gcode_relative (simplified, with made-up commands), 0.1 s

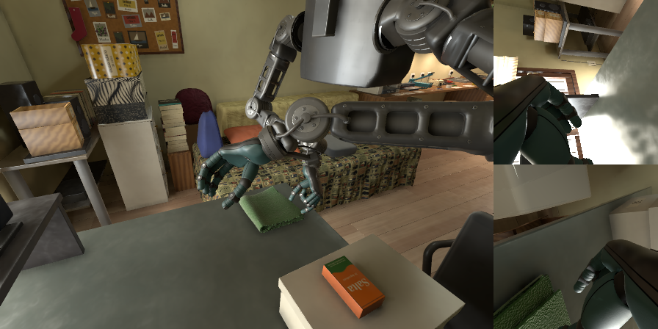R 208 92 64, 63 -15 -76, -14 94 -30, 30, tips 15 15 125, 15 78 125, 6 44 75, -10 40 66. L 535 230 299, 68 19 -70, -27 96 0, 41, tips 15 -19 124, 21 -75 125, 4 -76 125, -12 -76 122. Base. Camera 639 584 563, -38 -80 -47, -90 43 -2

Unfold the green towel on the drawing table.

T1 G91 G1 X0.9 Y0.1 Z-8.9 A0.0 B0.0 C0.0 S30.1
T2 G91 G1 X0.0 Y0.0 Z0.0 A0.0 B0.0 C0.0 S41.3
